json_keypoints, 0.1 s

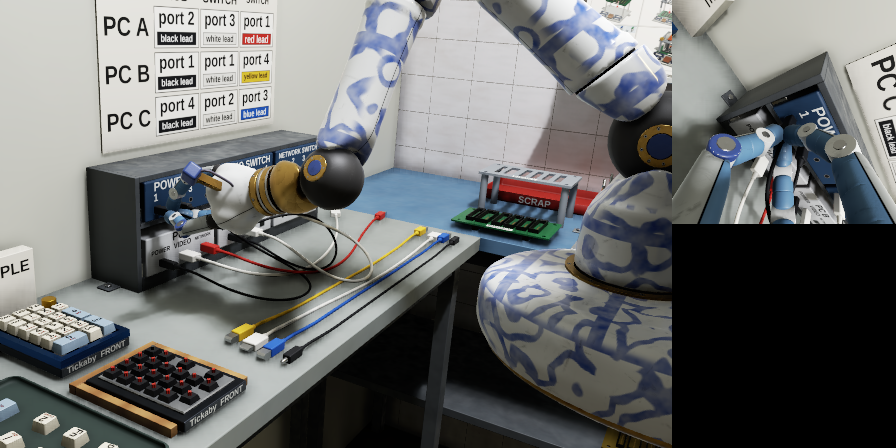R 602 231 121, 94 4 -34, 21 -85 47, 2, tips 0 -9 147, 7 3 146, -9 4 147. Base. Camera -35 862 383, 50 -82 -29, -84 -54 6
{"arm": {"points": [489.6, 226.1, 162.0, 599.9, 240.7, 115.7, 604.6, 222.1, 126.1], "thumb": [0.0, -9.0, 146.8], "index": [6.8, 3.5, 145.6], "middle": [-9.4, 3.8, 147.3]}, "base": [0.0, 0.0, 0.000]}

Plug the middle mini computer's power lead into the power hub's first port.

{"arm": {"points": [495.8, 226.2, 163.2, 606.4, 240.0, 117.4, 610.7, 222.7, 127.1], "thumb": [0.0, -3.4, 144.1], "index": [0.1, 0.2, 142.3], "middle": [0.8, -0.5, 142.3]}, "base": [-0.1, 0.0, 0.000]}
